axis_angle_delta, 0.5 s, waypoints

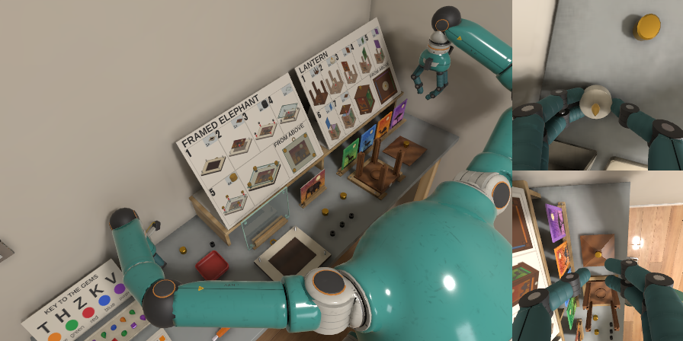R 398 -484 245, 0 1 -100, -99 -10 -1, 17, tips 0 -17 145, 12 16 147, -12 16 147. L 571 496 18, 1 -1 -100, -92 -38 0, 27, tips 0 22 144, 12 -23 146, -12 -21 145. Base. Camera -117 454 975, 60 -32 -73, -58 -81 -12

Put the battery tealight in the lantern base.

right gripper: 1.7; thumb: 0.0 0.0 0.0; index: 0.0 0.0 0.0; middle: 0.0 0.0 0.0
left position: -0.3 -0.1 2.0; rotation: -0.51 0.07 0.86 0.1; gripper: 1.2; thumb: 0.0 -2.2 -0.9; index: 0.0 2.0 -0.7; middle: 0.0 1.7 -0.6
base: 0.0 0.0 0.0
